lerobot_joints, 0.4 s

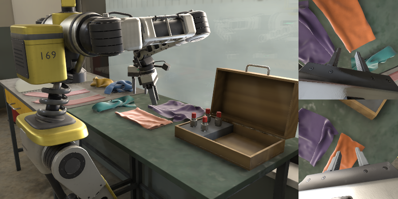R joints 95 10 -111 106 -101 78 -34, 382 -12 872, 19 -13 -97, -74 -67 -5, 44. L joints 87 41 -103 99 89 -76 -78, 436 167 864, -6 -3 -100, -69 72 2, 44. Torso joints 405. Base. Camera -343 -896 1207, 59 76 -28, 78 -62 -1
{"right_j1.pos": 94.7, "right_j2.pos": 10.0, "right_j3.pos": -110.7, "right_j4.pos": 105.7, "right_j5.pos": -101.3, "right_j6.pos": 78.4, "right_j7.pos": -33.7, "right_grip.pos": 40, "left_j1.pos": 87.4, "left_j2.pos": 41.0, "left_j3.pos": -102.7, "left_j4.pos": 99.3, "left_j5.pos": 89.5, "left_j6.pos": -76.2, "left_j7.pos": -78.0, "left_grip.pos": 40, "t1.pos": 404.8, "forward.pos": 0.0, "left.pos": 0.0, "turn_left.pos": 0.0}

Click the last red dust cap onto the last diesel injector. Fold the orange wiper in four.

{"right_j1.pos": 96.2, "right_j2.pos": 10.5, "right_j3.pos": -114.4, "right_j4.pos": 113.1, "right_j5.pos": -109.2, "right_j6.pos": 77.1, "right_j7.pos": -37.7, "right_grip.pos": 40, "left_j1.pos": 86.1, "left_j2.pos": 33.9, "left_j3.pos": -100.7, "left_j4.pos": 92.4, "left_j5.pos": 93.4, "left_j6.pos": -78.6, "left_j7.pos": -92.6, "left_grip.pos": 40, "t1.pos": 404.8, "forward.pos": -0.1, "left.pos": 0.0, "turn_left.pos": 0.0}
